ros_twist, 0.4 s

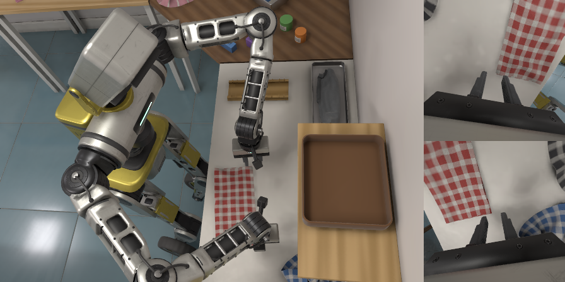R 448 -151 61, -2 6 -100, 93 36 0, 30. L 350 88 62, 2 -7 -100, -94 -35 0, 34. Base. Camera 592 -376 1222, -30 38 -88, 92 34 -17

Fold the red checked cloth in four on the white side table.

right_twist: {linear: {x: -0.032, y: 0.020, z: 0.006}, angular: {x: 0.01, y: -0.01, z: -0.24}}
right_gripper: {position: 0.030}
left_twist: {linear: {x: -0.004, y: -0.001, z: 0.003}, angular: {x: 0.00, y: -0.02, z: -0.22}}
left_gripper: {position: 0.034}
cmd_vel: {linear: {x: 0.000, y: 0.000}, angular: {z: 0.000}}
